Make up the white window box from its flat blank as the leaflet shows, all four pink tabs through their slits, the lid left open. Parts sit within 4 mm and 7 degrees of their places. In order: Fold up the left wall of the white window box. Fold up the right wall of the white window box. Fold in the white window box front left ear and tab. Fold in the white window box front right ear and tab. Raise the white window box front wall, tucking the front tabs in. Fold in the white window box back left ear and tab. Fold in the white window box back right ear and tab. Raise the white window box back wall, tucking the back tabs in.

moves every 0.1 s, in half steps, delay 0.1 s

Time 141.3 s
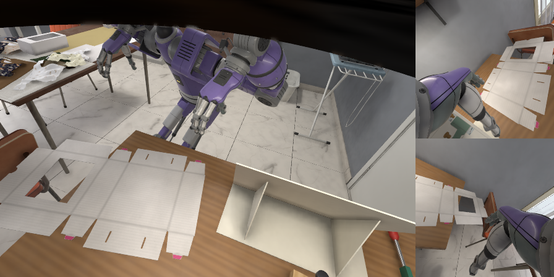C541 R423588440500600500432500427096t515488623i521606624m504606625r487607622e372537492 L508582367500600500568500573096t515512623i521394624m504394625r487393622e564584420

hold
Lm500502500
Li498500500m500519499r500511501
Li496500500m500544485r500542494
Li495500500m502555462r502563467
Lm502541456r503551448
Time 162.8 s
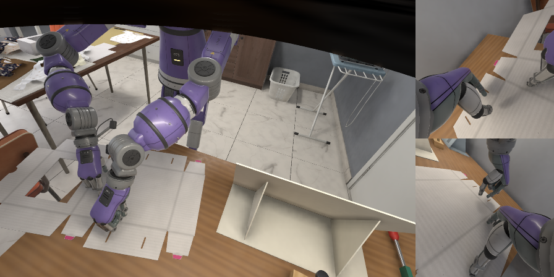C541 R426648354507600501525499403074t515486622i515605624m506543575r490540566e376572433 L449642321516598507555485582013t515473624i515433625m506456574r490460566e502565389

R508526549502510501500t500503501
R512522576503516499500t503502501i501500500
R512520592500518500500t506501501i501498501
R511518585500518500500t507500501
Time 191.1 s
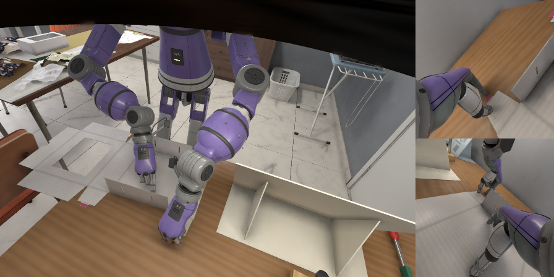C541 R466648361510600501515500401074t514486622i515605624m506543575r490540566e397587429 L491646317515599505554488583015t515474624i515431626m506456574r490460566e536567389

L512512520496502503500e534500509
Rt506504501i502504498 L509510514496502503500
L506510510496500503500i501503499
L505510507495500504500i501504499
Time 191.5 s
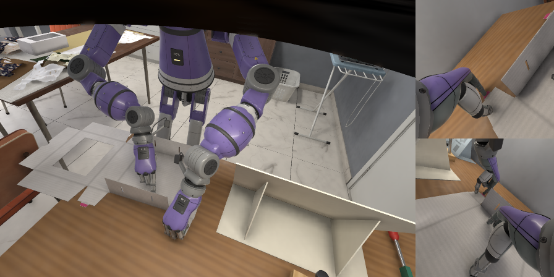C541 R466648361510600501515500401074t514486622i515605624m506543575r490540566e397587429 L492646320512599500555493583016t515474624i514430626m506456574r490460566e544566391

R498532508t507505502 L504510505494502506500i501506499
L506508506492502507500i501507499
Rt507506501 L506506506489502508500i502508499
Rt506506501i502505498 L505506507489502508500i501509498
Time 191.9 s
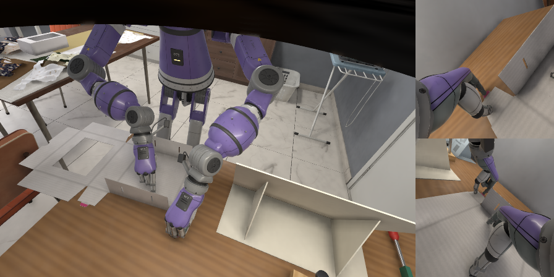C541 R466648361510600501515500401073t515486622i515605624m506543575r490540566e397587429 L493646320507600494556501583016t515474624i514429626m506456574r490460566e548567393

Rt507507501 L505504507489502508500
Rt505506501 L505504507492502507500t499500500i502510498
Rt503505501 L504502509493500505500i502511498
Rt502505501i501504498 L506504510495500504500i502512498
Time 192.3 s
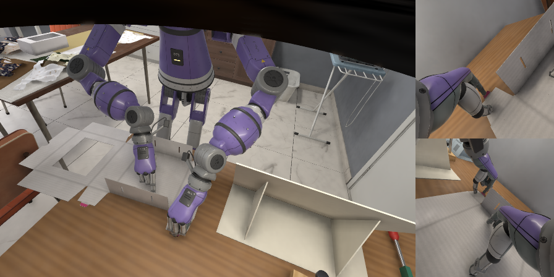C541 R465648362510600502515500401073t515487622i516606624m506543575r490540566e397587429 L493646320502599487556510582016t515473624i514429626m506456574r490460566e552569396

L505504512
Rt504505501 L505508512503502499500i502513497
Ri501503498 L505510512505500496500
Rt504506501 L504514509510500494500i502511497
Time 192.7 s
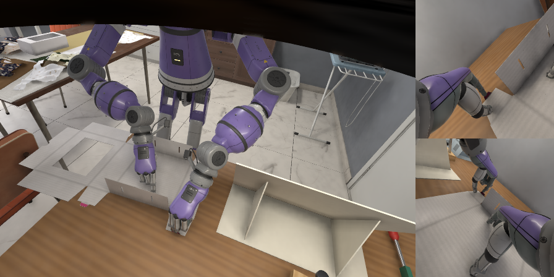C541 R466648362509600502515501401073t514487622i515606623m506543575r490540566e397587429 L493645322500599485556512582012t515473624i515436625m506457574r490460566e555570398

L501504503513500493500i500503499
Ri502504498 L498504499517498489500i499494502
L497506496521498486500i499491502
L495506493525498484500i499492502
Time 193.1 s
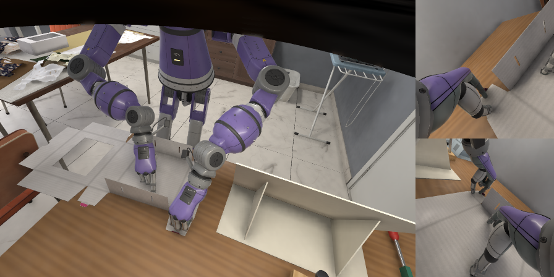C541 R466648362509600502515501401073t514487622i515606623m506543575r490540566e397587429 L494646324507600494555501583011t515473624i516439624m506456574r490460566e553568396

L496506491525498482500
Ri501504498 L496508491525498482500i499495501
Ri501505498 L496510491525498484500i499494501
L498512495517498489500i499493502
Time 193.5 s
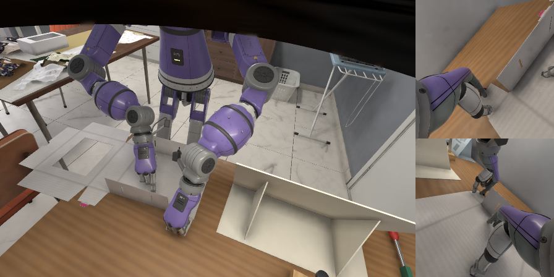C541 R466648362509600502515501401073t514487622i515607623m506543575r490540566e397587429 L493646323518598511553480582011t515473624i516438624m506456574r490460566e543565390

L499512497i498491502
Li498490503
Li498488503
L504508500495500504500i498487503e517496502
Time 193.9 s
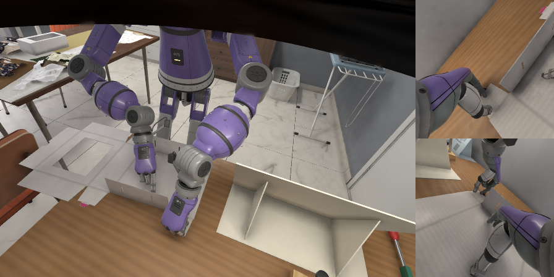C541 R466648362509600502515501401073t514487622i515608623m506543575r490540566e397587429 L493646323521596516552475582011t515473624i516438624m506456574r490460566e537565388

Ri502503498 L505504503488502510500i498486502
L506500501483502511500i498485502
L504496500482502513500i499488501
L500488487485502510500
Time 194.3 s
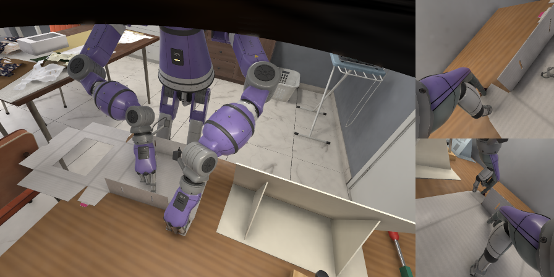C541 R466648362509600502515501401073t514487622i515607623m506543575r490540566e397587429 L493645323516598508554485583017t515473624i514427626m506456574r490460566e543564390

Rt505506502 L495484475490500506500i500501500
L494488477i501507499
Ri502504498 L498496487499500502500i501509499
L500502496
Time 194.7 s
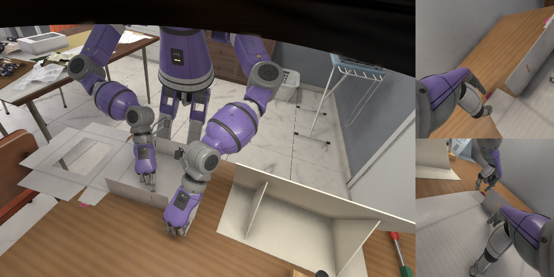C541 R466648362509600502515500401074t515486621i515606623m506543575r490540566e397587429 L492642320512599502555492583017t515474624i515428626m506457574r490460566e546564390

hold
Ri502506497
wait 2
L502504496
Rt504506501i501506497
